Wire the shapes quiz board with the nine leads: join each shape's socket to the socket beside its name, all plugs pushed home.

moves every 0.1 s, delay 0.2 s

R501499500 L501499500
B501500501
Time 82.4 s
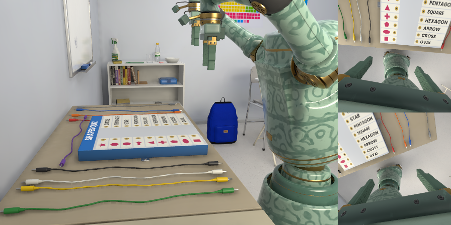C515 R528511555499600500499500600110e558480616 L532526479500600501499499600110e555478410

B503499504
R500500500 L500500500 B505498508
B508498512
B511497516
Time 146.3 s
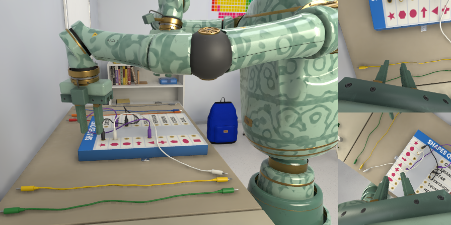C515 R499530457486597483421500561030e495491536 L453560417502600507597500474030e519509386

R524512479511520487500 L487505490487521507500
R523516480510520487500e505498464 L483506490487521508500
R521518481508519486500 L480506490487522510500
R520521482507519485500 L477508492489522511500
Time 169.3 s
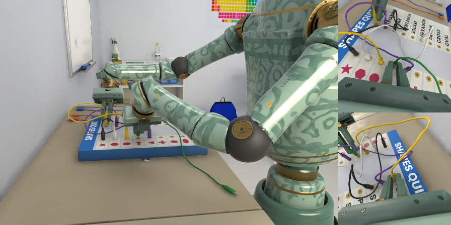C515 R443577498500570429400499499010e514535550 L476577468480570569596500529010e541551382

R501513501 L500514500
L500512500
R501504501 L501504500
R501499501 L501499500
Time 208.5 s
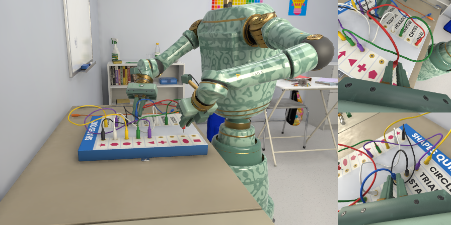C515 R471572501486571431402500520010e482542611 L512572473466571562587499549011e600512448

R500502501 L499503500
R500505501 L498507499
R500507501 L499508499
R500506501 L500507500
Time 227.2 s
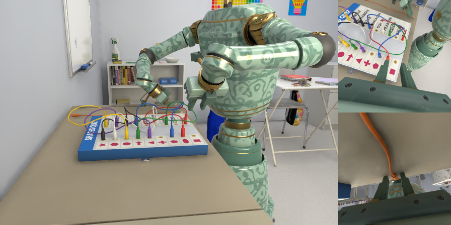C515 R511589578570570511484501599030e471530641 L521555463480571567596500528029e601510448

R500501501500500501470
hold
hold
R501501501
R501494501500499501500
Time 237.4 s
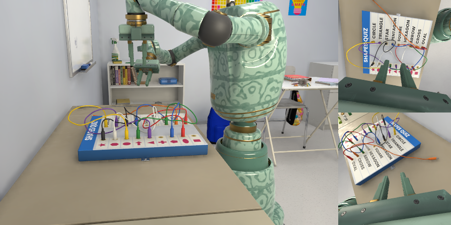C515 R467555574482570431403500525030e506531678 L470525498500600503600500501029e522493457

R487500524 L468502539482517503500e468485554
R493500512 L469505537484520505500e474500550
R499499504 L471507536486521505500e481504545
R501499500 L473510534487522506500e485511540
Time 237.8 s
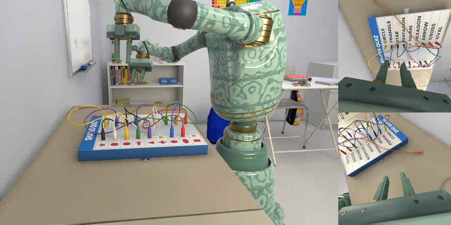C515 R459555587482571431403500524030e509528684 L455525515494596473597500477029e507485481

L474511532489523506500
L475515530491524506500
L477517528492524507500
L479520526493525507500
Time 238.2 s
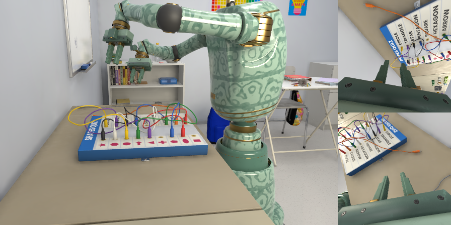C515 R459555588482571431403500525030e509527684 L442529530474588460584500446029e501493497

L480522525495526507500
L481525523496526507500e503535501
L484528520497526506500
L486532517498526506500
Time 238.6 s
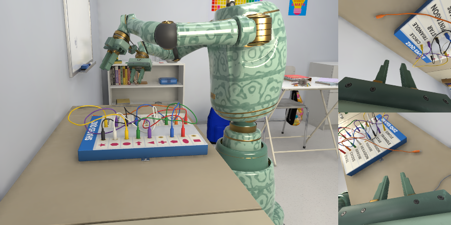C515 R459555588482571431403500525030e509527684 L432537542451580465558500419029e500507502

L488533514499526506500
L490536512499527506500
L491537511500527505500
L491538511501527505500
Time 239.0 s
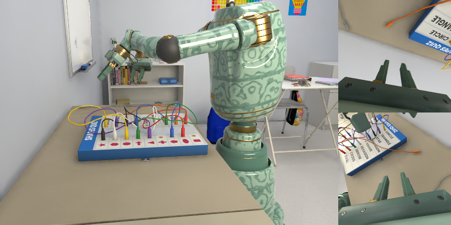C515 R459555587482571431403500525030e509527684 L426549550433573484523500403029e503516497

L491539511501527504500
L492542510501527504500
L492541509502525503500
L495538506502519502500
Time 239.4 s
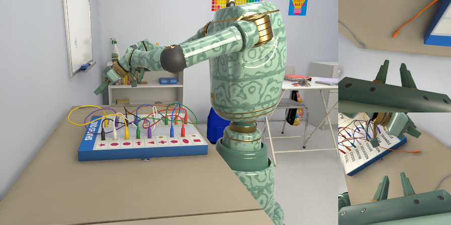C515 R459555587482571431403500525030e509527684 L421565555427567512483499402029e507523491

L498531503502513502500
L500519500
L501507498
hold
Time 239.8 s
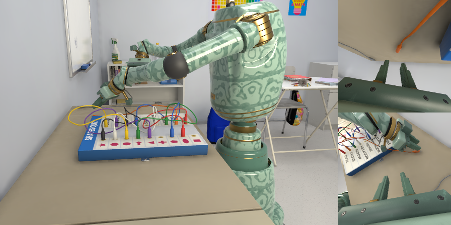C515 R459555588482571431403500525030e509527684 L418580558430564531459500409029e508527492

hold
hold
hold
L501500499
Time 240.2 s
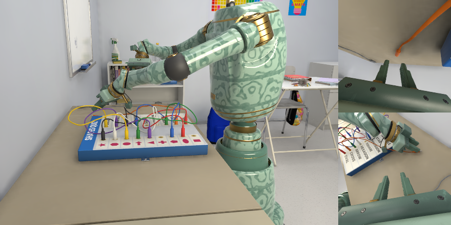C515 R459555587482571431403500525030e509527684 L419581558430564532459500409029e508527492

L501501499
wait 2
L500499500
hold
L500504500499500498500
L499514500498499495500
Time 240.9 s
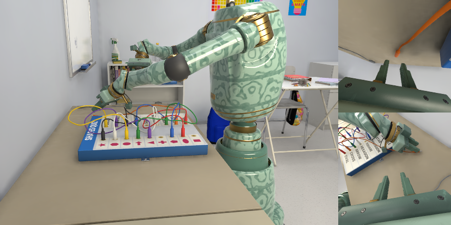C515 R459555587482571431403500525030e509527684 L419581557430564532459500409029e508527492

L499518500497499495500
L500517500498500497500
L501512499
hold
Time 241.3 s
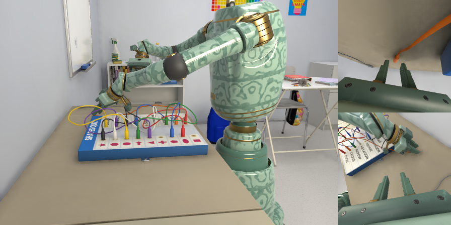C515 R459555588482571431403500525030e509527684 L418587557434569529459500409029e507528496

hold
hold
L500502500500500500471
hold
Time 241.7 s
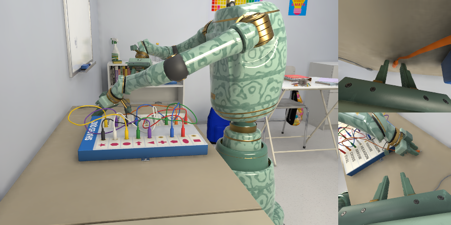C515 R459555587482571431403500525030e509527684 L418589557434569530459500409029e508528497

L500502499
hold
L500500498499499499500
L500488497499497499500
L502473495499494500500
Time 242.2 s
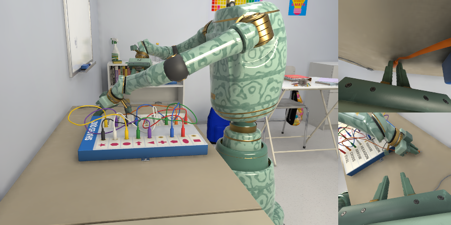C515 R459555588482571431403500525030e509528684 L418589558434569530459501409011e508528497

L509460489500487499500
L515453480500478499500
L518454475499475499500
L519456473499474498500
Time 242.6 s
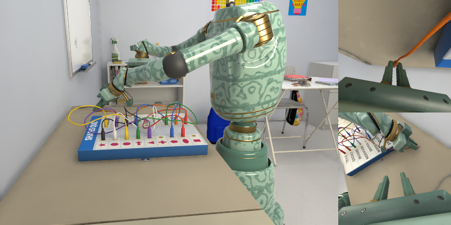C515 R459555587482571431403500525030e509527684 L421576554432570519474501404011e507524489

L519460473499473497500
L519461473500473496500
L520463472500473495500e495479500
Re501503499 L520465472500473495500e494477500
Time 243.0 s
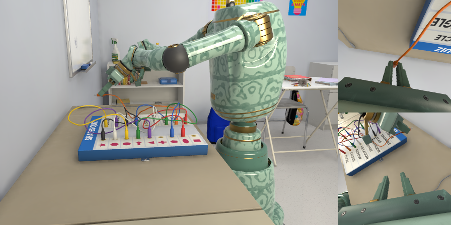C515 R459555587482571431403500525030e509527684 L430557542432573492513501401011e507517485

L521467471501473495500e495476498
L523470469503473494500e497473494
L524471467504474493500
L526474466505474493500
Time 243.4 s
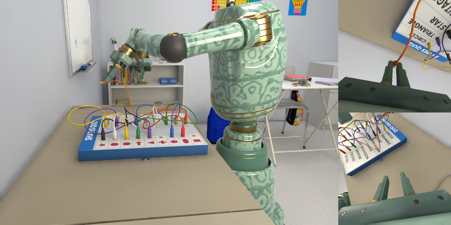C515 R459555587483571431403500525030e509528684 L439543530446578469551501414011e505507483

L527478464506474492500
L528482463508475492500
L530485461510476493500
L532487459511476493500
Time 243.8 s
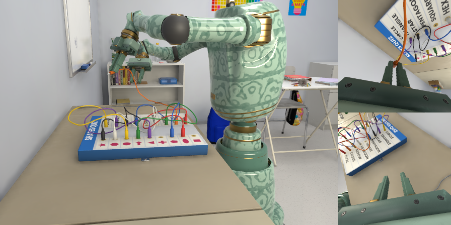C515 R459555587482571431403500525030e509528684 L451532515468586460579501439011e509492475

L532491458513477493500
L533495457515478494500
L534498456516479495500
L536500455518480495500
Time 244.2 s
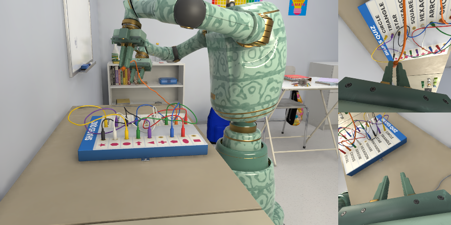C515 R459555588482571431403500525030e510528684 L464528497489594469595502470011e522484458

L536504455519482496500
L535508455520484498500
L534513456521485500500
L533519458521487501500
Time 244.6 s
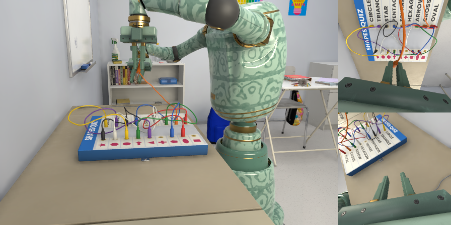C515 R459555587482571431403500525030e510528684 L480529477499600494600501499011e545489441

L529529464521489502500
L524538469521491502500
L519545476521493503500
R500500500 L514550484520494504500
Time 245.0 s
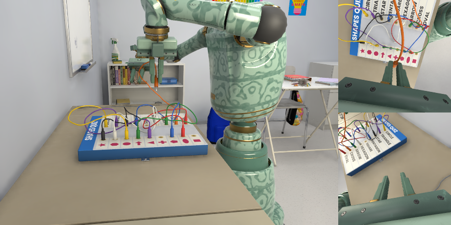C515 R459555587482571431403500525030e510528684 L493540460495596527598500518011e570497434

L509554492519495505500
L504552501518496505500
L497539520517497505500
L490524538514498505500
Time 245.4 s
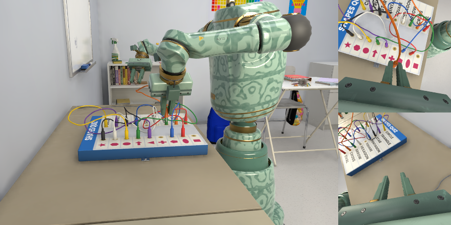C515 R459555587482571431403500525030e509528684 L499563454486583554597500526011e576501434

L489510540508499503500
L491503533
L496500518
L499499506
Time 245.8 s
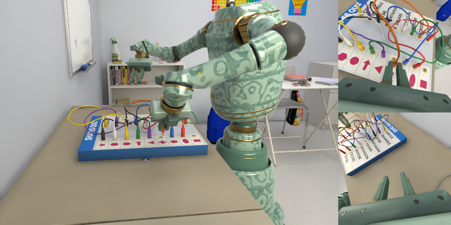C515 R459555587482571431403500525030e509528684 L494572467479572566596501529011e573505434

hold
hold
hold
hold
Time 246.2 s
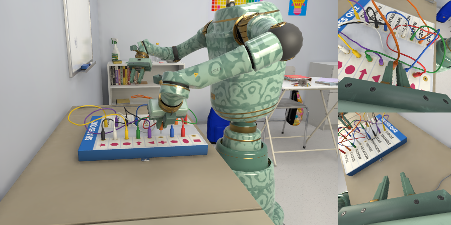C515 R459555587482571431403500525030e509528684 L494572470479572566596501529011e572505434

L500498500
hold
L500499501
hold
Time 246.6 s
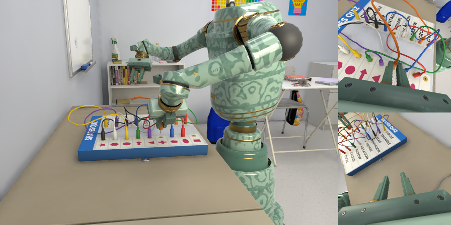C515 R459555587482571431403500525030e509528684 L493572470479572566596501529011e572505434

hold
hold
L501504499
L502509499
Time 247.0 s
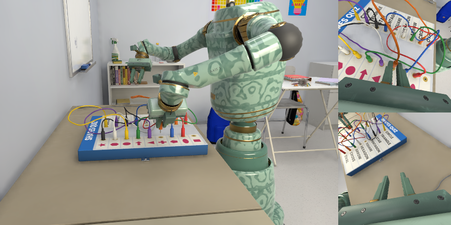C515 R459555587482571431403500525030e509528684 L493572471479572566596501529011e572505434

L502509500
L501506500
L500506500
L500505500
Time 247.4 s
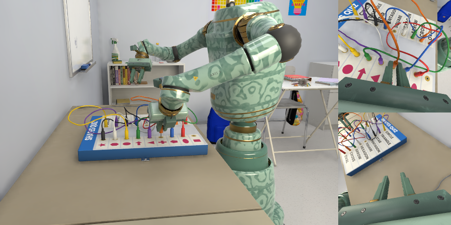C515 R459555587482571431403500525030e509528684 L494575470479572567596501529011e572506435

L501503500
L501502500
hold
hold
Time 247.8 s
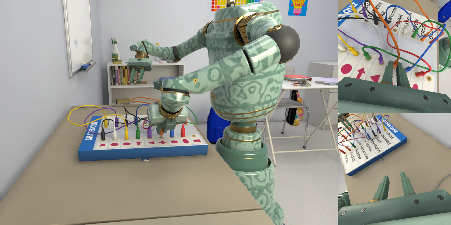C515 R459555587482571431403500525030e509528684 L494576470479572567596501529011e571506435

L501505500
L501509500
L501511500
L501513500
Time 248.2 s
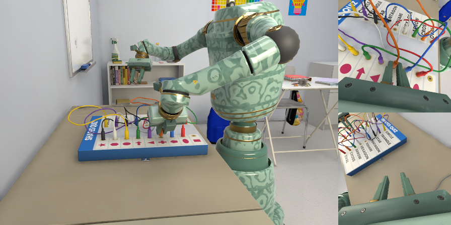C515 R459555588482571431403500525030e509528684 L494578470479571567596501529011e571507435

L501509500499500499500
hold
L501504500
L501500500
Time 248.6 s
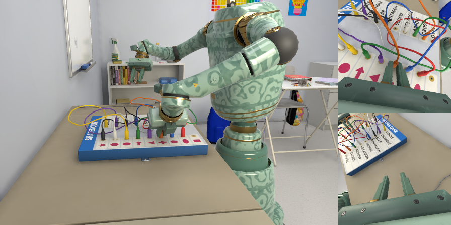C515 R460555588482571431403500525030e509528684 L494579470479571568596501529011e570508435

hold
L501502500
L501503500
hold
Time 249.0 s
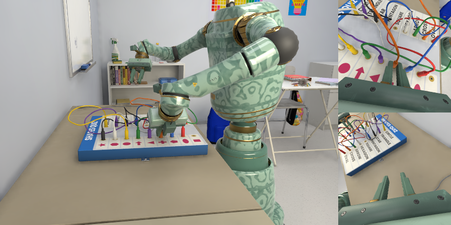C515 R459555587482571431403500525030e509528684 L494579470479571567596501529011e570507435

hold
L501503500499500499511
hold
hold
hold
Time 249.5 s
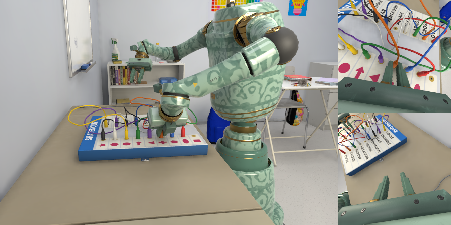C515 R459555588482571431403500525030e509528684 L494579470479572567596500529022e570508435

R493500502502497499500 L502494496
R481500504506492498500 L504486488
R472500505510487498500 L504477481497500498500
R469500506513483499500 L503469477491500497500
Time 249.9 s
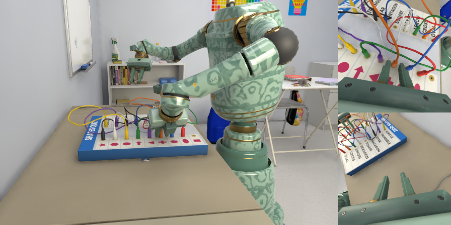C515 R457555588486573433402500521030e506527681 L494578469480572566596500529022e572506435

R470499506515481500500 L501465479485501495500
R472499506516480500500 L499464483480501494500
R473499506516481502500 L495470482478500494508
R474499506516481503500 L491477476478500494500e484494501
